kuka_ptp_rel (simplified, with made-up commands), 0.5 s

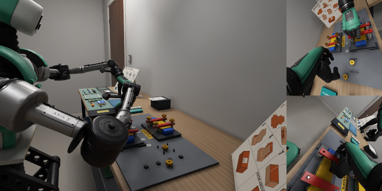R joints 65 27 -64 100 82 -70 -29, 436 51 71, 0 2 -100, -2 100 2, 7, tips 18 31 106, 18 62 108, 6 45 63, -10 43 56, -22 41 51. L joints 75 65 -62 99 101 -66 -31, 518 228 147, 0 -2 -100, -50 86 -2, 15, tips 18 -26 107, 17 -67 108, 6 -44 74, -10 -40 66, -21 -39 59. Torso joints 250. Base. Camera 212 -714 400, 40 89 -23, 91 -41 1

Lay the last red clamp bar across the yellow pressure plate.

R: PTP_REL {A1 -0.95, A2 0.04, A3 -0.43, A4 -0.42, A5 -0.61, A6 0.85, A7 -0.75}
R: GRIP(0.0)
L: GRIP(14.8)
